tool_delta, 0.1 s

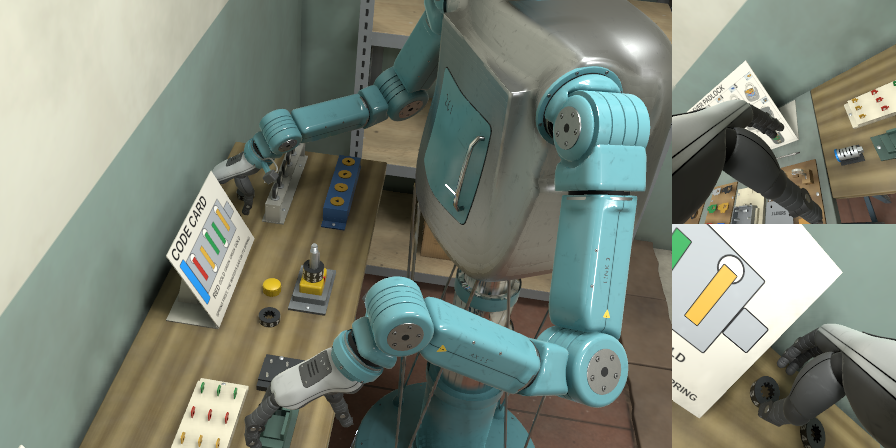R -177 991 1271, 0 100 0, -99 0 17, 50, tips 15 14 124, 21 79 126, 4 80 125. L -6 803 584, 0 100 0, 97 0 24, 96, tips 15 12 123, 21 -106 124, 4 -106 125. Base. Camera 1833, 3 63 78, 100 -5 0

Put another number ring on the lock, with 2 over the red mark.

R500500501500500500496t500504500i500497500m500497500 L500500500 B500500500
